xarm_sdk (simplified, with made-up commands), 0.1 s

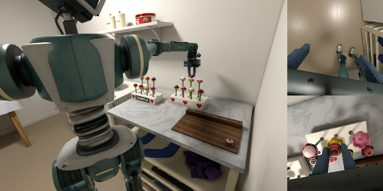R 297 -752 232, 6 -11 -99, -89 -46 0, 27. L 473 317 269, 0 0 -100, 0 -100 0, 110. Base. Camera -513 -33 508, 87 -32 -38, -38 -92 -8
right.set_servo_cartesian([296.7, -752.0, 231.6, -179.8, -7.0, -62.7])
right.set_gripper_position(205)
left.set_servo_cartesian([473.4, 317.1, 269.0, 180.0, 0.0, 0.0])
left.set_gripper_position(850)
base.move(0.0, 0.0, 0.0)

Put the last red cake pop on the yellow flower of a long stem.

right.set_servo_cartesian([295.5, -749.3, 227.7, -179.8, -7.0, -62.7])
right.set_gripper_position(175)
left.set_servo_cartesian([473.3, 317.1, 269.0, 180.0, 0.0, 0.1])
base.move(0.0, -0.1, 0.0)
